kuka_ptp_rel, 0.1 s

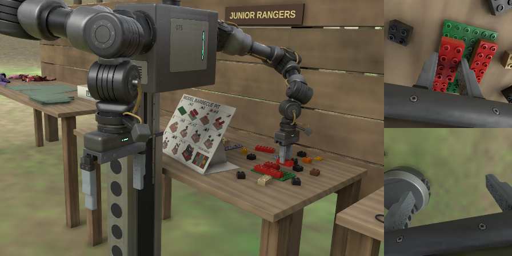R joints 117 78 -126 97 -80 4 108, 397 -594 253, 0 0 -100, 0 -100 0, 110. L joints 62 62 -98 115 -64 -25 -55, 354 389 64, 0 -1 -100, -22 -98 0, 31. Torso joints 804. Base. Camera 896 -1069 541, -56 80 -23, 82 58 3

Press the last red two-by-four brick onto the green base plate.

L: PTP_REL {A1 -0.55, A2 -0.33, A3 -0.10, A4 -0.85, A5 0.73, A6 -0.17, A7 -0.69}
L: GRIP(0.0)
